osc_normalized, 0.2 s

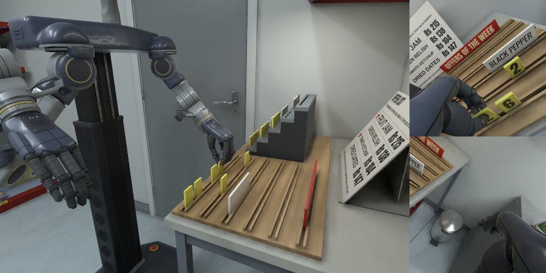R 320 -423 175, 0 0 -100, 100 0 0, 96, tips 15 -12 123, 21 106 124, 4 106 125, -13 107 122, -28 104 102. L 421 33 68, 7 0 -100, -100 1 -7, 4, tips 15 -36 124, 24 -55 126, 6 -55 125, -10 -40 66, -22 -39 60. Base. Camera 729 -638 378, -46 84 -29, 88 47 -3

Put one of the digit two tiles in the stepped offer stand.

[0.000, 0.000, 0.000, 0.000, 0.000, 0.000, -1.00, 0.000, 0.000, 0.000, 0.000, 0.000, 0.000, 0.000, 0.000, 0.000, 0.000, 0.000, 0.000, 0.000, 0.000, 0.000, 0.000, 0.000, 0.000, 0.000, 0.000, 0.000, 1.00, 0.006, -0.062, -0.016, -0.006, 0.022, -0.006, 0.001, 0.032, -0.012, 0.000, 0.000, -0.017, 0.006, 0.001, -0.017, 0.000, 0.000, 0.000]
